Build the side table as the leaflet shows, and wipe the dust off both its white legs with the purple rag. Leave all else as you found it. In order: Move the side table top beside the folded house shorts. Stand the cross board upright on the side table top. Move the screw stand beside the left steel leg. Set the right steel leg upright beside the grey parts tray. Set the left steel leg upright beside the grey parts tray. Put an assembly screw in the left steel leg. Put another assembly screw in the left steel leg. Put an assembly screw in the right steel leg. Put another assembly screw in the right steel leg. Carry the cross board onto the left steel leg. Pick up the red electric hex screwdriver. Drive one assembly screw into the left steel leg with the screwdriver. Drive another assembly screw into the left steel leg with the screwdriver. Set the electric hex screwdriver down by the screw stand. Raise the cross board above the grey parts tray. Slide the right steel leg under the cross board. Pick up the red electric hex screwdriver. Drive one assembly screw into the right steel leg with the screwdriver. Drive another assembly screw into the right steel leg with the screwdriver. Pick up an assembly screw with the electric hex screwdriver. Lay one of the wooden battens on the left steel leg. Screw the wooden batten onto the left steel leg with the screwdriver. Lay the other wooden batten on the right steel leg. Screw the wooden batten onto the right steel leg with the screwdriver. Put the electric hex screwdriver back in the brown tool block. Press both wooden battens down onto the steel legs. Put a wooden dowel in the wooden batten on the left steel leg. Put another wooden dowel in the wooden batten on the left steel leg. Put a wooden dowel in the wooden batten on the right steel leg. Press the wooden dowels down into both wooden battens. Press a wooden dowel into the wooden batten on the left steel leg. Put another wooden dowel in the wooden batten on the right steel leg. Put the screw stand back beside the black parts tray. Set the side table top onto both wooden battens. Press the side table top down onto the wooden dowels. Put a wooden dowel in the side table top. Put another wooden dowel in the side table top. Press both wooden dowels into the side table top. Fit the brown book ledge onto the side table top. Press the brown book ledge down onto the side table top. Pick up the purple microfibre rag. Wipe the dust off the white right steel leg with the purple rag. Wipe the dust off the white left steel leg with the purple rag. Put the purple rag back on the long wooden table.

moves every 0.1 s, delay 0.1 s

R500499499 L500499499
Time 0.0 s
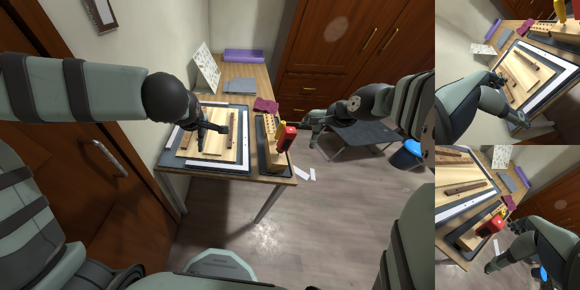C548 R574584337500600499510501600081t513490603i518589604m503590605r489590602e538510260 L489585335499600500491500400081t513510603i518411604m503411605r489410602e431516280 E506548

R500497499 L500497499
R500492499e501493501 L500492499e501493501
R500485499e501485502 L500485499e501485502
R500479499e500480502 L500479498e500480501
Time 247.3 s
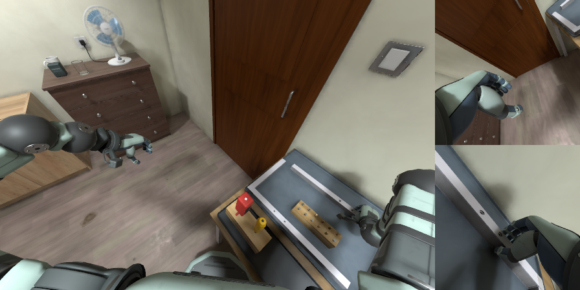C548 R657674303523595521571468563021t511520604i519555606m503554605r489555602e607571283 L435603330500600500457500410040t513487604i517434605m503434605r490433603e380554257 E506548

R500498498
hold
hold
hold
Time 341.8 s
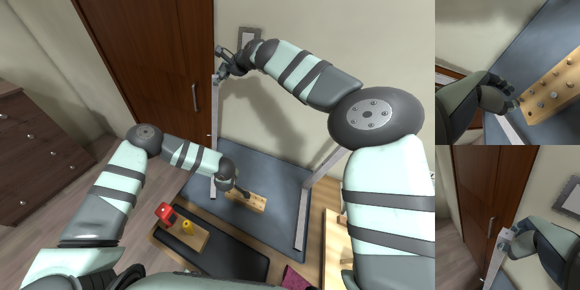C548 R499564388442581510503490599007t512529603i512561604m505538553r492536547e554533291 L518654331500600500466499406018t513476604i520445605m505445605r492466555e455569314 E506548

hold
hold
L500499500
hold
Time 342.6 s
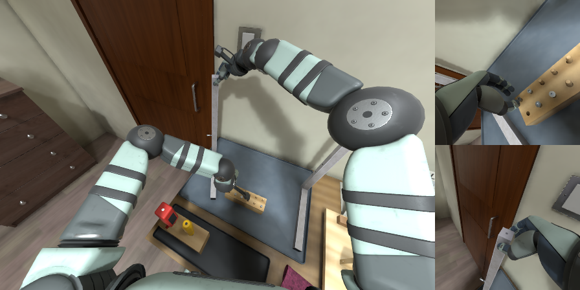C548 R499564388442581510503490599007t512529603i512561604m505538553r492536547e554533291 L518655331500600500466500406018t513476604i520445605m505445605r492466555e455569314 E506548

hold
L499500499
hold
hold
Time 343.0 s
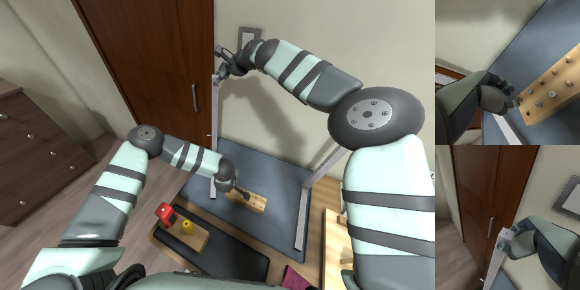C548 R499564388442581510503490599007t512529603i512561604m505538553r492536547e554533291 L518655331500600500466500406018t513476604i520445605m505445605r492466555e455569314 E506548

hold
hold
hold
hold
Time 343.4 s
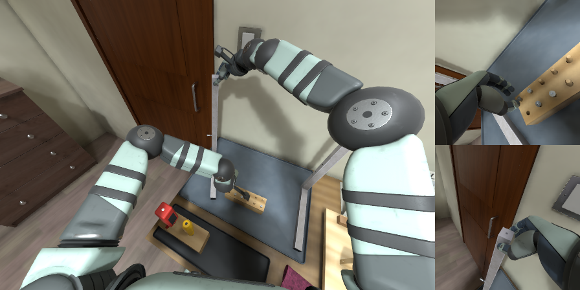C548 R499564388442581510503490599007t512529603i512561604m505538553r492536547e554533291 L518656331500600500466500406018t513476604i520445605m505445605r492466555e455569314 E506548

hold
hold
hold
hold
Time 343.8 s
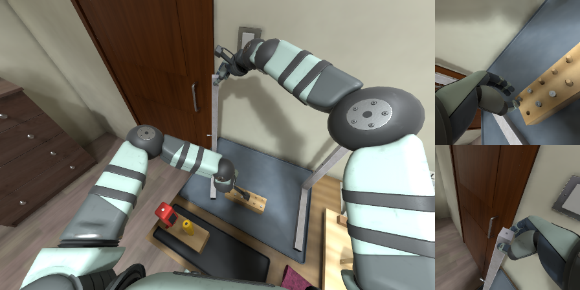C548 R499564388442581510503490599007t512529603i512561604m505538553r492536547e554533291 L518656331500600500466500406018t513476604i520445605m505445605r492466555e455569314 E506548

hold
hold
hold
hold
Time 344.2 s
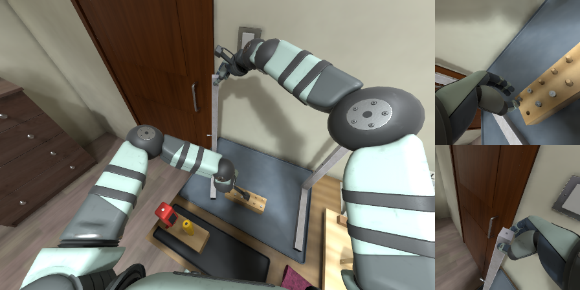C548 R499564388442581510503490599007t512529603i512561604m505538553r492536547e554533291 L518656331500600500466500406018t513476604i520445605m505445605r492466555e455569314 E506548

hold
L500505498
L499510497
L499510498
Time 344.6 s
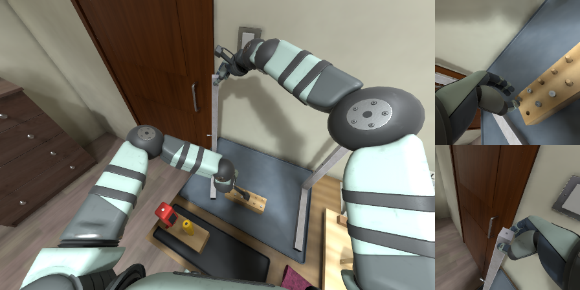C548 R499564388442581510503490599007t512529603i512561604m505538553r492536547e554533291 L518657330500600500466500406018t513476604i520445605m505445605r492466555e455571314 E506548

L500508499e499510501
L500508499
L499508499
L500505499
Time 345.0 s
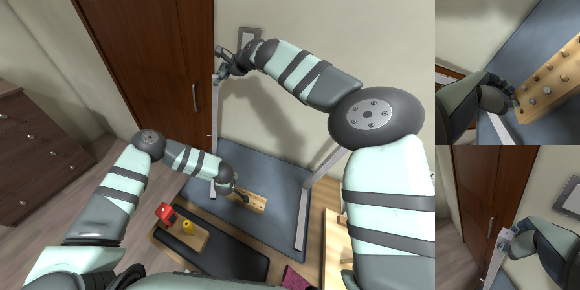C548 R499564388442581510503490599007t512529603i512561604m505538553r492536547e554533291 L518661330500600500466500406018t513476604i520445605m505445605r492466555e455574315 E506548

L500503499
hold
hold
hold
